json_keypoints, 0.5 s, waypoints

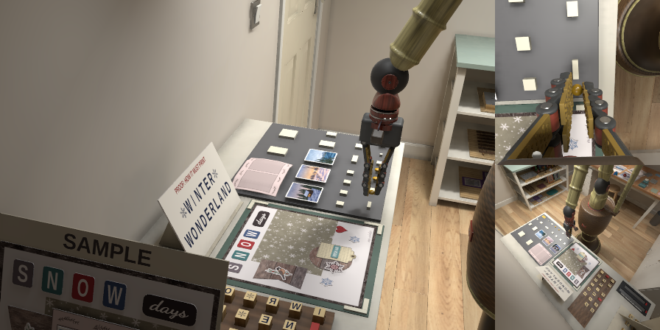R 447 24 78, 0 -1 -100, -100 1 0, 12. Base. Camera 415 1258 729, 24 -86 -45, -96 -29 4
{"arm": {"points": [447.3, 25.4, 197.5, 462.6, 23.9, 77.5, 431.0, 24.3, 77.6]}, "base": [0.0, 0.0, 0.000]}

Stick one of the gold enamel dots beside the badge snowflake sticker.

{"arm": {"points": [450.2, 222.8, 192.3, 463.1, 222.2, 72.2, 435.5, 222.5, 72.4]}, "base": [0.0, -0.2, 0.000]}
